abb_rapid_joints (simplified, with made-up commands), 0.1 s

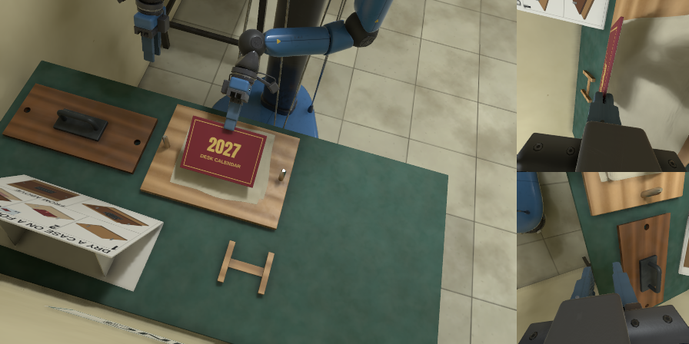R joints 16 -15 136 9 -104 -113, 380 -268 172, 34 6 -94, 93 16 34, 30. L joints -49 -9 107 -53 -68 -24, 468 23 139, 85 15 -50, -49 -9 -87, 3. Torso joints 742. Base. Camera 925 248 1006, -39 -10 -92, -43 90 8
T_ROB_R: MoveAbsJ [16.4,-14.5,136.3,9.2,-103.6,-112.9], v10, fine, tool0;
T_ROB_R: g_MoveTo 30.0;
T_ROB_L: MoveAbsJ [-48.8,-8.9,107.1,-52.9,-68.1,-24.1], v10, fine, tool0;
T_ROB_L: g_MoveTo 3.1;
Set_torso [742.2];
Set_base [0.0,0.0,0.0];

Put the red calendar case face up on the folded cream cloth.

T_ROB_L: MoveAbsJ [-49.0,-8.9,106.7,-53.2,-67.9,-23.6], v20, fine, tool0;
T_ROB_L: g_MoveTo 0.0;
Set_base [0.0,0.1,0.0];
